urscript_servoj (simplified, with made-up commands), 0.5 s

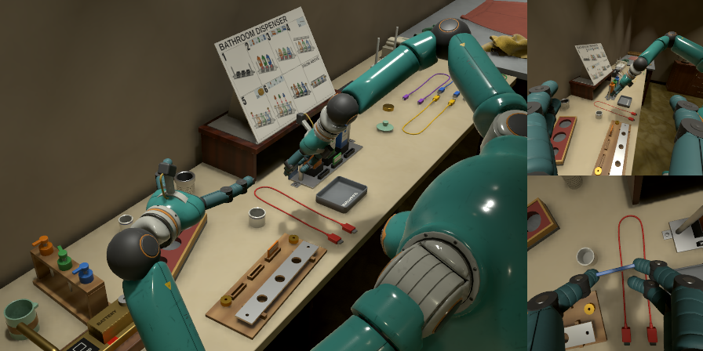R joints 119 71 -110 118 -114 55 3, 544 -207 161, 51 0 -86, -15 -99 -9, 35, tips 0 -27 145, 12 28 147, -12 22 146. L joints 31 62 26 109 -48 71 -125, 427 259 421, 28 -96 -7, -96 -29 5, 126, tips 0 75 145, 12 -74 147, -12 -74 147. Torso joints 450. Base. Camera -149 883 969, 49 -68 -54, -81 -59 0
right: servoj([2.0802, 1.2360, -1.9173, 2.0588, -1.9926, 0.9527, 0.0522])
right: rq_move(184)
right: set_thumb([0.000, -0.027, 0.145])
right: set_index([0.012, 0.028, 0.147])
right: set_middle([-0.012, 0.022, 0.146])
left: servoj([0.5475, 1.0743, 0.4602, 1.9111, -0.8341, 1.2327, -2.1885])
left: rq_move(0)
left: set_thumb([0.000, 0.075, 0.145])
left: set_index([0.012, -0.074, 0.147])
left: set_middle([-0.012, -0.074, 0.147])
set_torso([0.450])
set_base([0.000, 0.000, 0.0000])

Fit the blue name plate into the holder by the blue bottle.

right: servoj([2.0134, 1.5642, -2.0257, 1.9525, -1.9174, 0.7356, -0.3745])
right: rq_move(213)
right: set_thumb([0.000, -0.022, 0.144])
right: set_index([0.012, 0.020, 0.146])
set_base([0.000, 0.000, -0.0002])
